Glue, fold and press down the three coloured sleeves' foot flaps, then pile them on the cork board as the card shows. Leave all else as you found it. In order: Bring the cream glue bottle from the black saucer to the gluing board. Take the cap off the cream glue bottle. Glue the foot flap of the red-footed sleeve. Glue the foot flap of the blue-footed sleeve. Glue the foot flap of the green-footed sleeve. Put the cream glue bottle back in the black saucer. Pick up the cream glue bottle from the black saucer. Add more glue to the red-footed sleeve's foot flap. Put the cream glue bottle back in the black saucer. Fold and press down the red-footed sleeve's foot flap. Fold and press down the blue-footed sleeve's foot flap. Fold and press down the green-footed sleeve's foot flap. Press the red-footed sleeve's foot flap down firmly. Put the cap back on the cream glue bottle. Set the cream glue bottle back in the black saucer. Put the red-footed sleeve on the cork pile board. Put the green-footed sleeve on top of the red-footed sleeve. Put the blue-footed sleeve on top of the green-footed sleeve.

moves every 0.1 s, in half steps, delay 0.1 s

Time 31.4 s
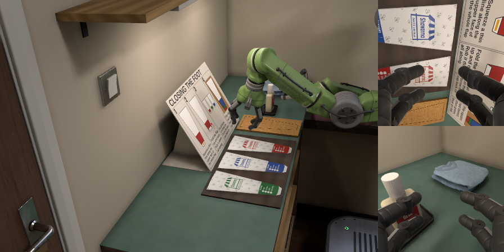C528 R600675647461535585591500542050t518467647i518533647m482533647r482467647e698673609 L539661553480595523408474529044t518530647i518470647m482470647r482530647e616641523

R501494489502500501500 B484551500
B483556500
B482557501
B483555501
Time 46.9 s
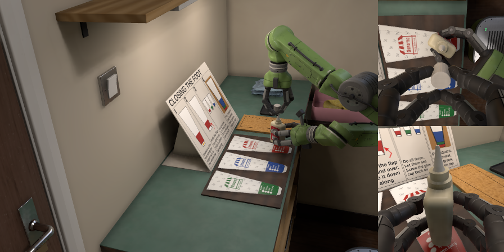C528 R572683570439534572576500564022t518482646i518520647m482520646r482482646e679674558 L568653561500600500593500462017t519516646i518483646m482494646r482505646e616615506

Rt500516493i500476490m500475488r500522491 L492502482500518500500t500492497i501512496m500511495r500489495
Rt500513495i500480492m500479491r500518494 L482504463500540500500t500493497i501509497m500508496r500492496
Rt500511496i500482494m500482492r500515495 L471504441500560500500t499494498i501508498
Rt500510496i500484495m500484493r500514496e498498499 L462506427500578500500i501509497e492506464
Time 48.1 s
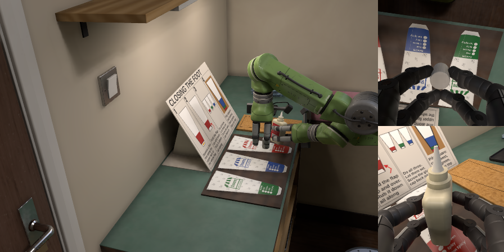C528 R573680571437531571577537552023t518481646i518520646m482520646r482481647e681674559 L548666521500600500460500408017t518516646i518482647m482494646r482506646e613625486

R505484503454518559500t500507498i500490497r500509497e514504508 L477536426497586501500i501511496
R505484503454516559500e505500503 L478536424497588501500i501510496e497522471
R507486504454516559500e507498504 L479534422500588500500e497524471
R507488504452516558500e507498504 L480536420500586500500e500520470
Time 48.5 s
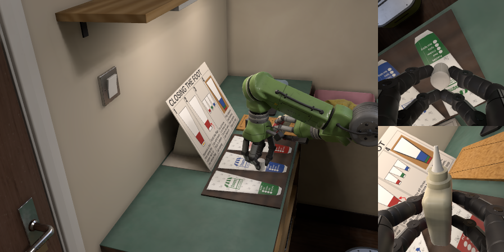C528 R574677572433526569550585517023t518481646i518520647m482520646r482480647e684674560 L542675502500600501408501460017t518516646i518483647m482494646r482506646e613629479

R507490504450514557500e505498503 L483536418499586502500e500512470
R507490504450512557500 L483536418499586502500
R506490506449512556500e511498504 L485536423499582502500e496516475
R506492506448512554500 L486538433499572502500
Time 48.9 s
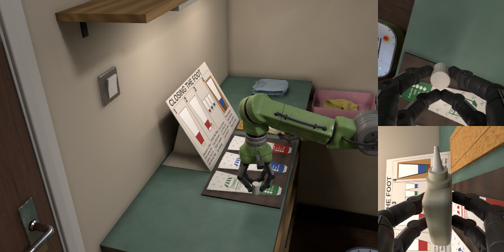C528 R574675572429523567515597482023t518481646i518520647m482520646r482480647e688674562 L538682486500600501401500515017t518516646i518482647m482494646r482506646e613632473

R507494504447510555500 L492536457499544502500
R507496504445510554500 L497534480497516501500
R506496506444510552500 L500532496t500494498i500508498m500507497r500493497
R506498506444508552500 L502532501t500496499i500505499m500504499r500496499
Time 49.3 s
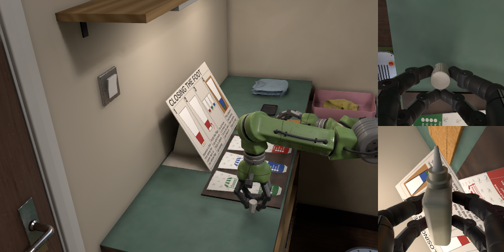C528 R575674573425521563471575441023t518481646i518520647m482520646r482480647e692674563 L536691480500600500406500535018t518516646i518482647m482494646r482506646e613636471

R507498504444508552500 L504528502t500497499i500504499m500503499r500497499
R507498504443508551500 L503520499
R506500506439508549500 L503510499i500505498r500496498
R506502506441506545500
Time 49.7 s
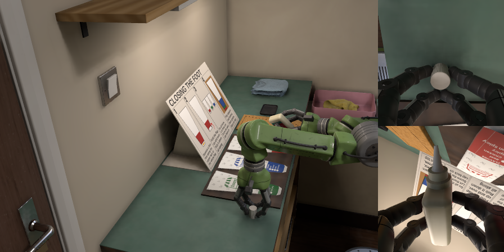C528 R576674574422519559449534421023t518481646i518520647m482520646r482480647e696674565 L537695480500600500406500534018t518516646i518482647m482493646r482506646e613638471

R505502503452504538500
R505502503467504527500
R504500502483502514500 Lt500499500i500502500m500501500r500499500
R503498499495500504500 Lt500501500i500499500m500499500r500501500
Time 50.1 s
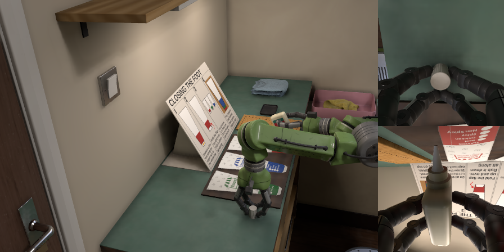C528 R577675575419517556443501418023t518481646i518520647m482520646r482480647e699674565 L537695480500600499406500534018t518516646i518482647m482493646r482506646e613638471

Lt500502500r500501500
Lt500502500i500498500m500498500r500502500
Lt500503500i500497500m500497500r500503500
Lt500505500i500494500m500492500r500508500
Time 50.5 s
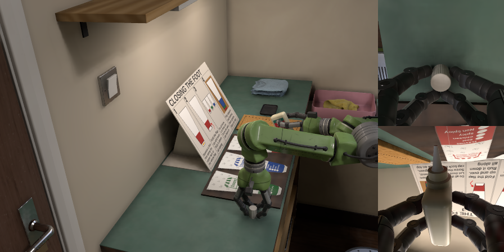C528 R577675575419517556443500418023t518481646i518520647m482520646r482480647e699674566 L537695480500600500406500534023t518519647i518480647m482491647r482509646e613638471

Lt500510500i500490500m500483500r500518500
Lt500511500i500489500m500481500r500519500
Lt500507500i500493500
Lt500502500i500498500
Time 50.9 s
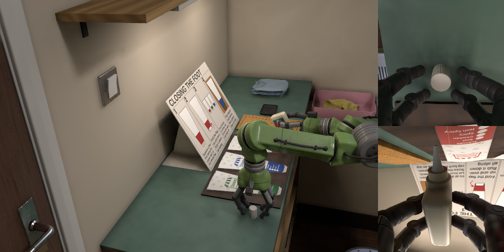C528 R577675575419517556443500418023t518481646i518520647m482520646r482480647e699674566 L537695480500600500406500534045t518530647i518469647m482473647r482527647e613638471

Li500501500r500503500
Ri499490497m499490496r499510497
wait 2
R500502500 L502482501
R500506500 L502464501
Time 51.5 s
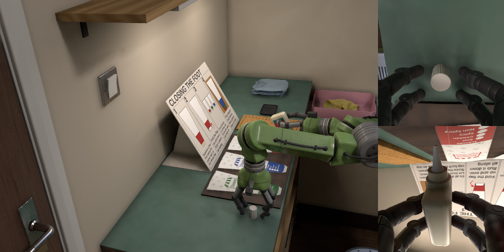C528 R577675575419517556443500418023t518481646i518520647m482520646r482480647e699674565 L537695480500600500406500534044t518530647i518470647m482470647r482529647e613638471

L502452508
R504500500 L504448523
R504500500 L507466554
R502502501 L509488584
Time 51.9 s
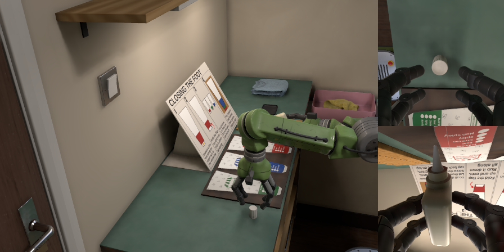C528 R577676575419517556443500418023t518481646i518520647m482520646r482480647e699674566 L537685484499600500406500534044t518530647i518470647m482470647r482529647e613634473

L510502599
L511504602
R503500499 L512504602
L512504602
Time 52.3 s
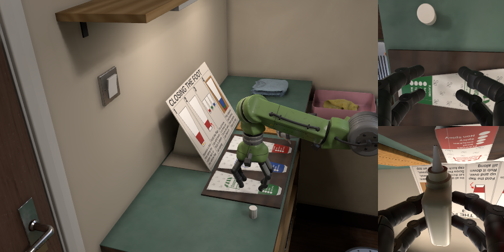C528 R576676575419517556443500418023t518481646i518520647m482520646r482480647e699674566 L539686506500600499406501534044t518530647i518470647m482470647r482529647e610634482

R503500499 L513504601
Ri499490497m499490497r499510497 L511504602
R500500500 L511504602
R501502498 L511504602
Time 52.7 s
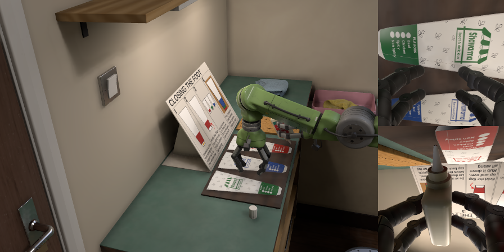C528 R577677575419517556443500418023t518481646i518520647m482520646r482480647e699674566 L541687532500600499406501534044t518530647i518470647m482470647r482529647e607634493

L512504600504500502500
R503500499 L512504600
L511502602e481476560
L511502602e482468563
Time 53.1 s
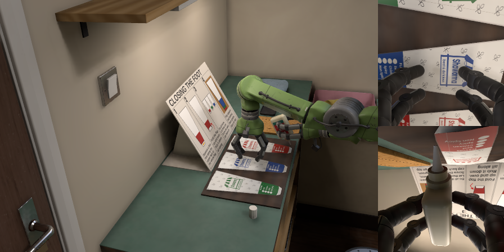C528 R577677575419517556443500418023t518481646i518520647m482520646r482480647e700674566 L543688551500600499406501534044t518530647i518470647m482470647r482529647e603630506

R501500498 L511504602
L511504597
R501500498 L509506580
L505514557
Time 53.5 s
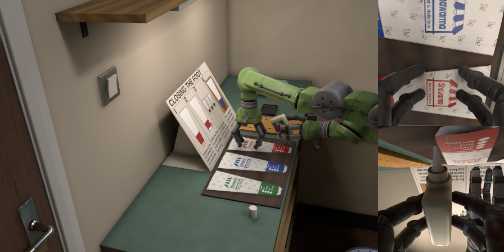C528 R577677575419517556443500418023t518481646i518520647m482520646r482480647e699675566 L545689573500600499406501534044t518530647i518470647m482470647r482529647e599622520

L502520530
R501500498 L501522507
L499522497
L499516497
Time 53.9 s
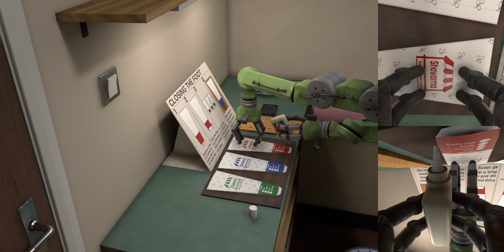C528 R577678575419517556443500418023t518481646i518520647m482520646r482480647e700675566 L546694580500600499406500534044t518530647i518470647m482470647r482529647e598621523

L500510496
R501500498 Li500501500
hold
hold
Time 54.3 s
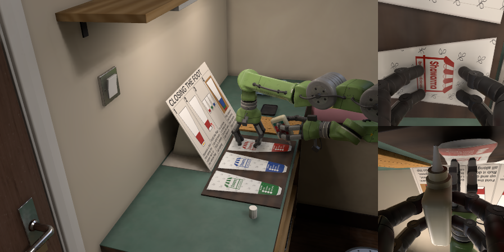C528 R577678575419517556443500418023t518481646i518520647m482520646r482480647e699675566 L546695580500600500406500534044t518530647i518470646m482470646r482530646e598621524

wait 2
R499504497t500511496i499486496m499487496r499514496
R497510496497500501500i499485495m499486495r499515495 Lm500500501
R497508496i499485495m499485495r499515495 Li500502501
R498504495500500500500i499484495m499485495r499514495
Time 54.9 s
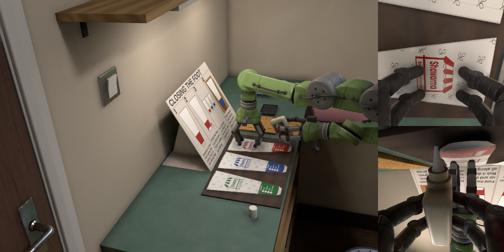C528 R576680575419518556443499418023t518481646i518520647m482520646r482481646e699675565 L546695580500600500406500534044t518530647i518470646m482470646r482530646e598621523

Lr500501501
R500500496
R498498495
R498498492
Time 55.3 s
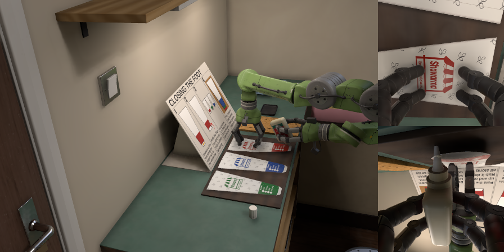C528 R576680574419518556443499418023t518481646i518520647m482520646r482481646e698675565 L546694580500600500406500534044t518530647i518470647m482470647r482530647e597621524

R498500492
R498500492
R498498492 L500510496
R498498492 Lr500501500
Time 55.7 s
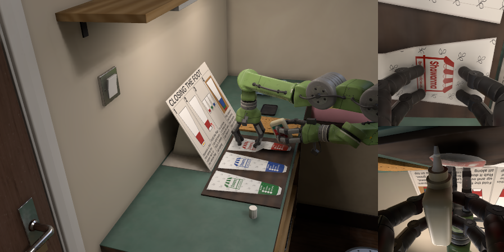C528 R576680572419518556443499418023t518481646i518520647m482520646r482481646e697675565 L546694580500600500406500534044t518530647i518470647m482470647r482530647e597621524

R498498492
R498498492 Li500502500
R498498492
R499498493
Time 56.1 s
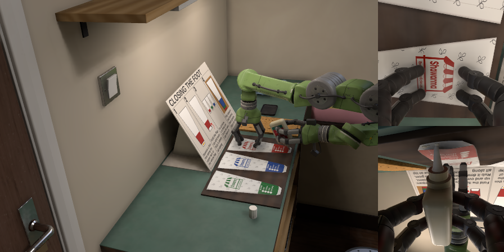C528 R575680571419518556443499418023t518481646i518520647m482520646r482481646e696675565 L546694580500600500406500534044t518530647i518470647m482471647r482530647e597621524

R499500493
R498500492
R498500492 Lm500499500
R497498494
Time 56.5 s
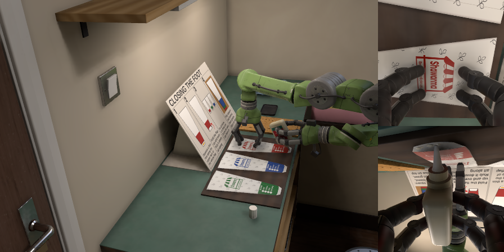C528 R575680569419518556443499418023t518481646i518520647m482520646r482481646e695676565 L546695580500600500406500534044t518530647i518470647m482471647r482530647e597621524

R497498494
R498498492
R498498492
R498498492
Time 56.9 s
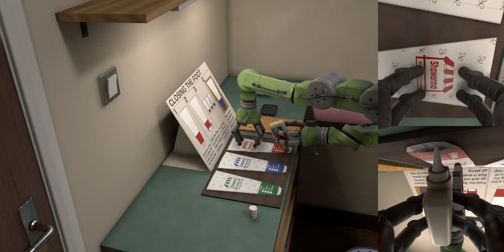C528 R574680568419518556443499418023t518481646i518520647m482520646r482481646e694676565 L546695580500600500406500534044t518530647i518470646m482471646r482530647e598621524

R499500493
R499498493
R499492493
R499486493
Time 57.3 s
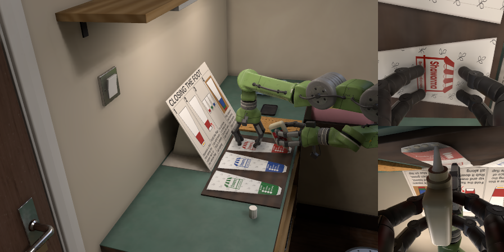C528 R574680566419518556443499418023t518481646i518520647m482520646r482481646e693676564 L546695580500600500406500534044t518530647i518470646m482471646r482530647e598621524

R496480491 Lm500498501
R495476488
R498482492
Lr500499500
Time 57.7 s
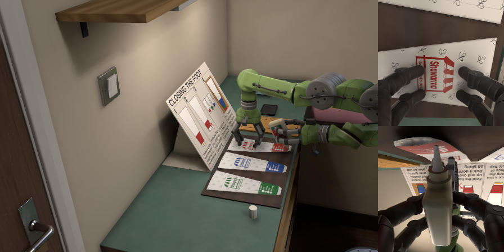C528 R573675565419518556443499418023t518481646i518520647m482520646r482481646e691676564 L546695580500600500406500534044t518530647i518470646m482470646r482530647e598621524

Lr500499500
Lr500499500
R501500498 Lr500500501
R500500496i499485495m499486496r499514496 L500506496r500500501
R498498487t501510496i499486495m499487496r499512496 L500496496r500499500
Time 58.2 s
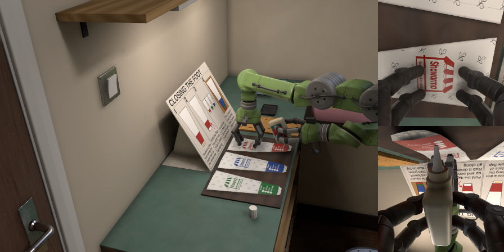C528 R573675564419518556443499418023t518481646i518520647m482520646r482481646e691676564 L546694580500600500406500534044t518530647i518470647m482470647r482530647e598621524

R493498476t501509497i499487496m499488497r499511497 L500482491r500500499
R487498461i499488496m499489497r499511497 L492472473
R485498448t500508497i499488496m499489497r499511497 L484470450i500499500m500501500r500501500
R483496443i499488496m499490496r499511496 L478480428m500501499
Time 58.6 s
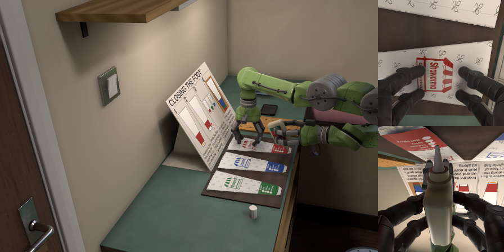C528 R570675558419518556443499418023t519481646i518521647m482520647r482481647e686676561 L544691576500600500406500534042t518530647i518472647m482469647r482529646e598623519

R482498445i499489496m499490496r499510496 L471492411
R483500447i499489497m499490497r499510497 L468498405
R485502453t500507497i499489497m499490497r499510497 L469500410
R491504470 L477506430
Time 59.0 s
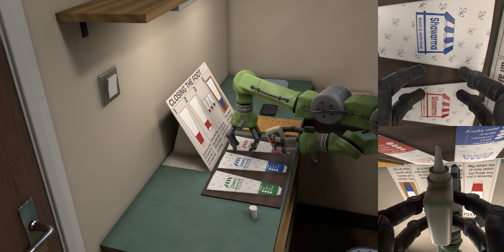C528 R566675547419517556443500418023t519481646i518521647m482520646r482481646e678676556 L538689558499600501406499534043t518530647i518471647m482470646r482530647e598628507

R498504487 L485514453
R502504496 L495520477
R502506501 L500522491
R502508501 L501518498
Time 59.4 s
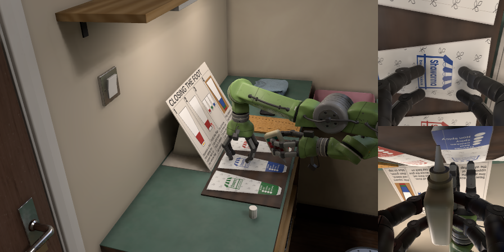C528 R565677544419518556443499418023t519481646i518521647m482520646r482481646e677676555 L535693549500600500406500534043t518530647i518471647m482470646r482530647e598631504

L500512500e496496503
L503508499
hold
L503504499
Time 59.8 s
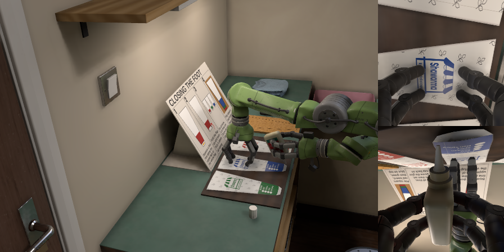C528 R566678544419517556443499418023t519481646i518521647m482520646r482481646e677675555 L534695549500600500406500534043t518530647i518471646m482470646r482530647e598630504

hold
Lr500499500
hold
R503500499t500508498i499486496m499488496r499511497
R503506499t500510497i499484495m499485495r499514496 Lm500501501
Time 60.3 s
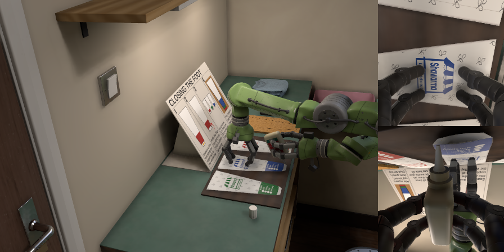C528 R566678544419518556443499418023t519481646i518521647m482520646r482481646e677675555 L534695549500600500406500534044t518530647i518470646m482470646r482530647e597630504

R503512499i499483494
R503510499i499484494m499485495r499515495
R502506496
hold
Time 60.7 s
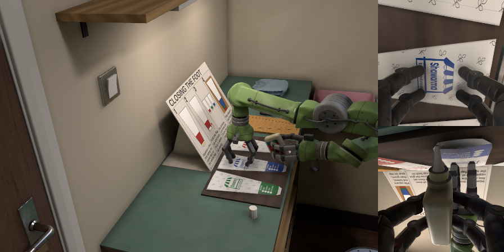C528 R566680544419517556443499418023t519481646i518520647m482520646r482481647e677675555 L534694549500600500406500534044t518530647i518470647m482470647r482530647e597630504

R500500496 Li500499500
R498500495
R498498495
R499498493
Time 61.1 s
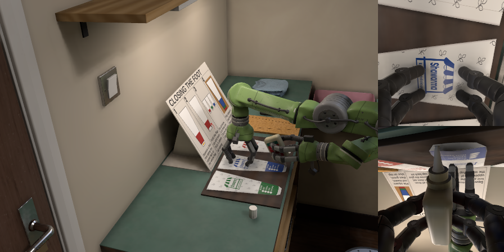C528 R565680543419518556443499418023t519481646i518520647m482520646r482481647e677675554 L534694549500600500406500534044t518530647i518470646m482470647r482530647e597630504

R499498493
R499498493502500501500
R499498493
R498498495
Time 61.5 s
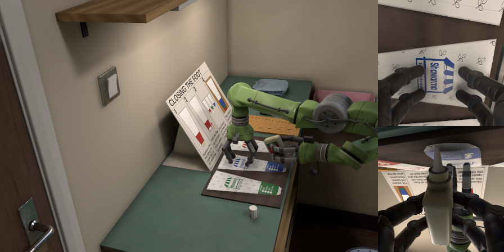C528 R565680541419517556443500418023t519481646i518520647m482520646r482481647e676675554 L534694549500600500406500534044t518530647i518470646m482470647r482530647e597630504

R498500495
R499500493
R499498493
R499498493
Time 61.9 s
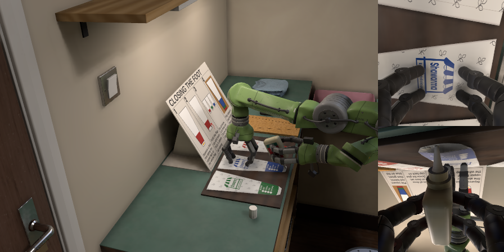C528 R564680540419517556443500418023t519481646i518520647m482520646r482481647e675675553 L534694549500600500406500534044t518530647i518470646m482470647r482530647e597630504

R499498493
R499498493 Li500500501
R499498493 Lm500501500
R499500493
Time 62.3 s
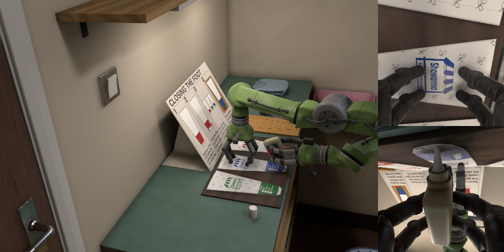C528 R564680538419517556443500418023t519481646i518520647m482520646r482481647e674675552 L534694549500600500406500534044t518530647i518470647m482470647r482530647e597630504

R498500495
R498498495 Li500499500
R499498493
R498498492
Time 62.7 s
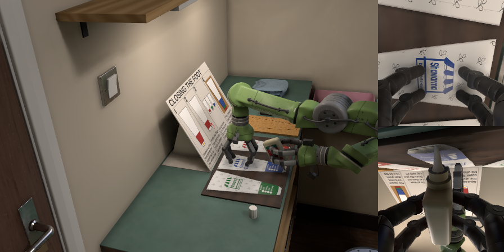C528 R563680537419517556443500418023t519481646i518520647m482520646r482481647e673675551 L534694549500600500406500534043t518530647i518470647m482470647r482530647e597630504

R497498494
R498492495
R501484494
R500478491
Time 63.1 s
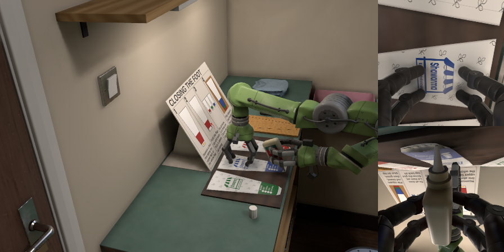C528 R563679535419517556443500418023t519481646i518520647m482520646r482481647e672674550 L534695549500600500406500534044t518530647i518470647m482470647r482529647e597630504

R499476490
R498482492
hold
hold
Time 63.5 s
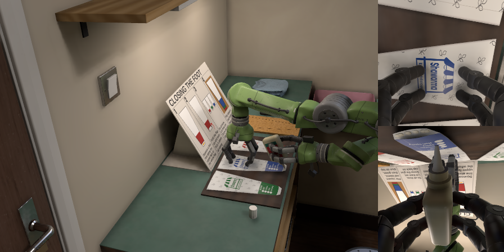C528 R562675534419517556443500418023t519481646i518520647m482520646r482481647e671674549 L534695549500600500406500534044t518530647i518470647m482470647r482530647e597630504

hold
R499498490i500486495m500487495r500513495 L503490499
R493498476t500509497i500487496m500488496r500512496 L503478495
R487498461i500488496 L495470477m500499500
R485498453t499508497m500489496r500511497 L485472453m500499500
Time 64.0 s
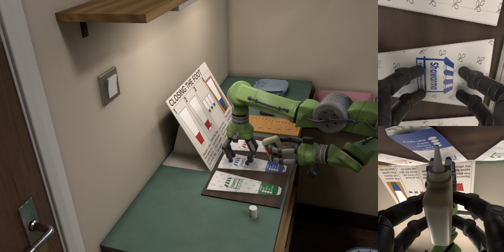C528 R561675530419517557443500418023t519481646i518520647m482520646r482481647e668673545 L534692548500600500406500534044t518530647i518470647m482471647r482529647e598629503

R483498447 L477482430
R481498447i500489496m500490496r500510497 L472494414i500501500
R480500448i500489497 L470500409
R485500453m500490497 L470500413
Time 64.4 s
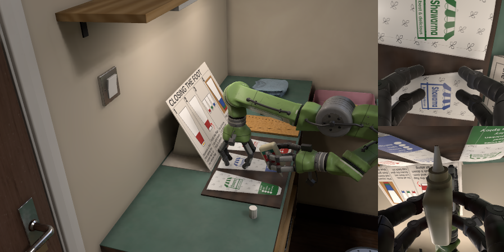C528 R556675519419517557442500418023t518481646i518520647m482520646r482481647e661669537 L528689532500600501406499534044t518530647i518470647m482470647r482529647e597630494

R493502471 L477506433
R499504490 L486512456
R502506501 L495518479
R502506501498500499500t500507497 L500522496
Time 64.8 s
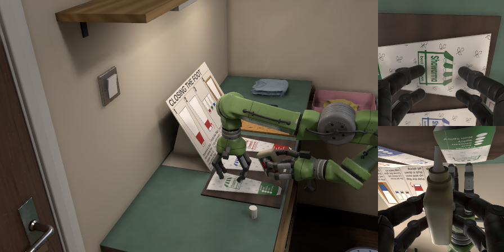C528 R554677513419517557443500418023t518481646i518521647m482521646r482481647e659668534 L523691518500600501406500534043t518530647i518471647m482470647r482529647e595632489

R502506501 L503520499
R502502501 L503514499
L502506501
hold
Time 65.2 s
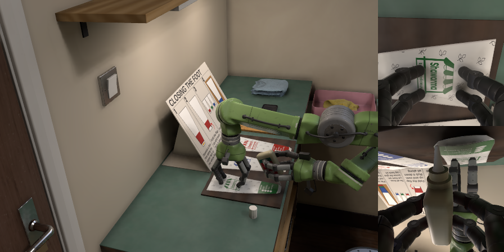C528 R554678513419517557442500418023t518481646i518521647m482521646r482481647e658668534 L523694518500600500406500534044t518530647i518470647m482470647r482529647e595633489

R502500501
hold
Li500499500
Lm500501500
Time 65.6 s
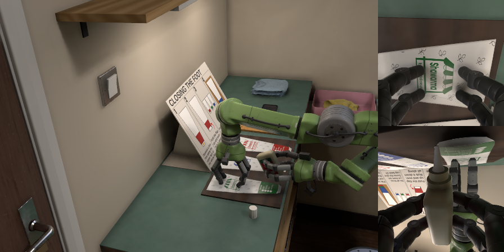C528 R554678513419517557442500418023t518481646i518521647m482521646r482481647e658668534 L523695518500600500406500534044t518530647i518470647m482470647r482529647e595633489

Lr500501500
Li500500501
hold
R503502499t500509497i500485495m500486495r500513496
R505508498t500510496i500484494m500485494r500514495
R504510497
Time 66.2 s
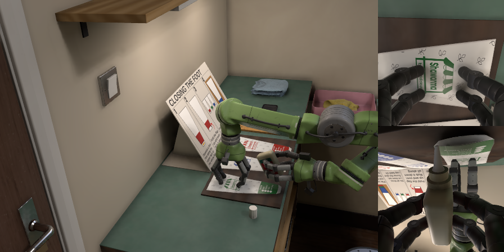C528 R555679513419517557442500418023t518481646i518520647m482520646r482481646e659668534 L523695518500600500406500534044t518530647i518470647m482470646r482530646e595633489

R501506498
R501500498
R501500498
R500498496 Lm500502500
